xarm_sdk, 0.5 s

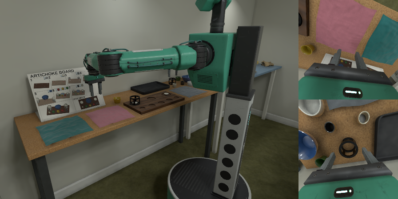R 576 -513 90, 0 0 -100, 29 96 0, 88. L 635 396 145, 0 0 -100, 15 99 0, 46. Base. Camera -270 1142 523, 53 -77 -35, -83 -56 -1
right.set_servo_cartesian([576.3, -513.2, 90.1, -179.9, -0.2, 163.0])
right.set_gripper_position(684)
left.set_servo_cartesian([635.3, 395.8, 145.0, -179.9, 0.1, 171.6])
left.set_gripper_position(353)
base.move(0.0, 0.0, 0.0)

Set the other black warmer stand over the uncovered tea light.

right.set_servo_cartesian([576.8, -512.6, 54.5, -179.9, -0.2, 163.0])
left.set_servo_cartesian([635.5, 395.6, 145.0, -179.9, 0.1, 171.6])
base.move(-0.1, 0.0, 0.0)
